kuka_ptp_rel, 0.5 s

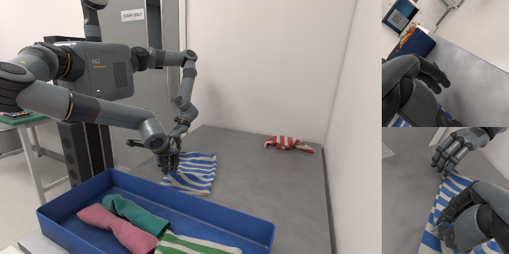R joints 62 62 -85 115 103 -38 -50, 435 -63 844, 0 4 -100, -18 98 4, 0, tips 17 44 121, 24 58 124, 6 57 124, -13 53 121. L joints 63 79 -100 129 123 -18 -84, 345 115 824, 10 -22 -97, 20 96 -20, 56, tips 17 -11 124, 27 -83 125, 6 -83 125, -16 -83 121. Torso joints 690. Base. Camera 855 -632 1260, -46 83 -32, 88 48 0

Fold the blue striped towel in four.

R: PTP_REL {A1 -1.08, A2 -0.13, A3 2.60, A4 -4.29, A5 6.64, A6 -5.48, A7 -11.41}
L: GRIP(58.2)
